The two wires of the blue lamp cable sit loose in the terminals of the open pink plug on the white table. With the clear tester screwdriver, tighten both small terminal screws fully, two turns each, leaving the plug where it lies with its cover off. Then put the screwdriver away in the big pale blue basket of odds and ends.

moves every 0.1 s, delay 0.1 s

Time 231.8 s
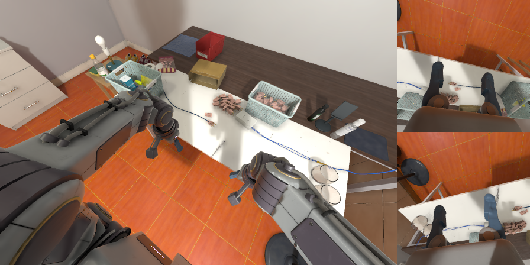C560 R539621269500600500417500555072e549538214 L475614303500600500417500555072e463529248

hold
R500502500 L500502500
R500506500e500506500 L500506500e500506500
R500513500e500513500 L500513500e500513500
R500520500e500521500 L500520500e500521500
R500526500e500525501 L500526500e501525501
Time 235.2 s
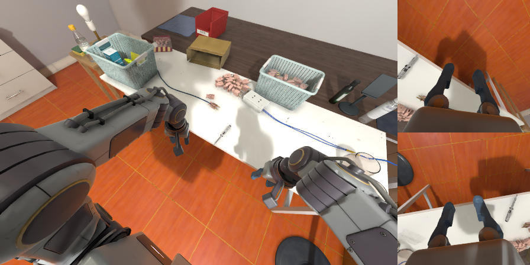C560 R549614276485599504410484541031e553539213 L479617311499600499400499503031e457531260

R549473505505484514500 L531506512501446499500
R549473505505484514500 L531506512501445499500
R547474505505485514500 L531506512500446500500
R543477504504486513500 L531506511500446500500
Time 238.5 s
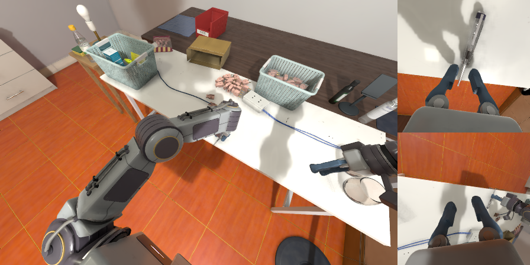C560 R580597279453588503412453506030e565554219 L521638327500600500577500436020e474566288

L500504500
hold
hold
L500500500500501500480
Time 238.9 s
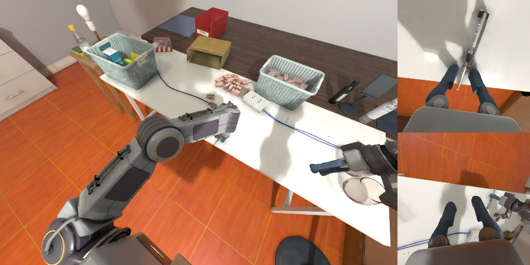C560 R580597279453588503412453506030e565554219 L521640327500600500577500436020e475567289

hold
hold
hold
hold
hold
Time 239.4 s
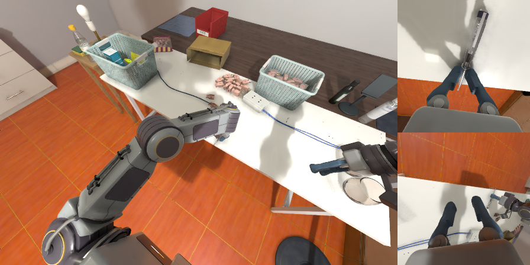C560 R580597279453588503412453506030e565554219 L521640327500600500576500435005e475567289

hold
hold
hold
hold
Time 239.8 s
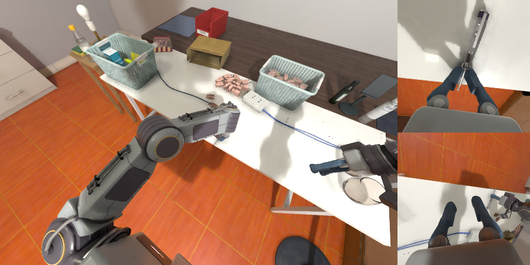C560 R580597279453588503412453506030e565554219 L521640327500600500576500435004e475567289

L500496500
L501491499
L504484496501502499500
L508480492503505497500
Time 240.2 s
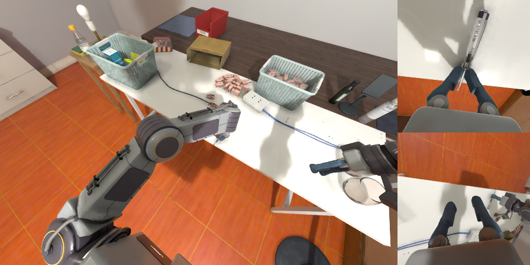C560 R580597279453588503412453506030e565554219 L521639326500600500576500435004e474566289

L515479485506510494500
L521481478509515491500
L527483472511518487500
L529485470512520485500
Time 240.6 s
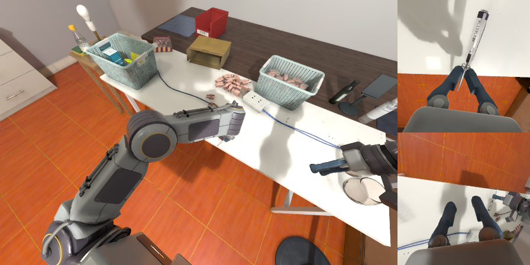C560 R580597279453588503412453506030e565554219 L526632321508599507567500426004e472560287

L530487469511520483500
L530488470511519482500
L529489470510519481500e486487499
L528490471509518480500
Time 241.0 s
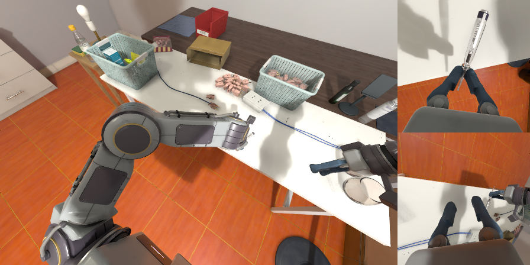C560 R580597279453588503412453506030e565554219 L536627311530594517548500413004e467553286

L527491472507518480500
L527492472506517479500
R498500501 L526493472506517479500
R496499503 L526494472505517478500
